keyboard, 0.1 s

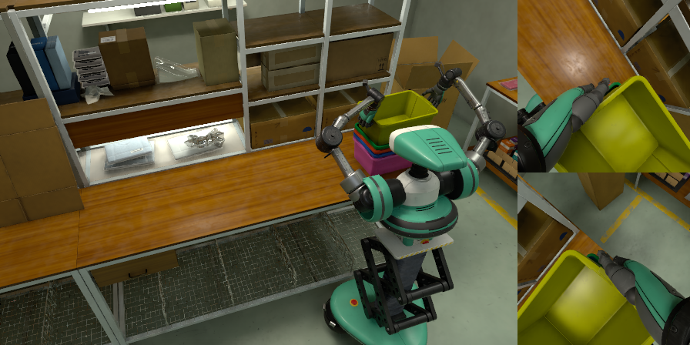R 807 1056 1755, -79 61 -6, 52 72 47, 0, tips 64 96 80, 23 79 102, 5 83 107, -13 76 102, -31 67 90. L 552 1060 1658, 65 56 52, 69 -72 -9, 0, tips 64 -96 79, 23 -77 101, 5 -83 108, -13 -77 103, -32 -66 89. Base. Camera 1401, -2 65 76, 100 3 0

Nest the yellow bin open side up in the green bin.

R> f13 middle 0 2 2 ring 0 1 2 L> f13 index 0 -2 3 middle 0 -1 2 ring 0 -2 1
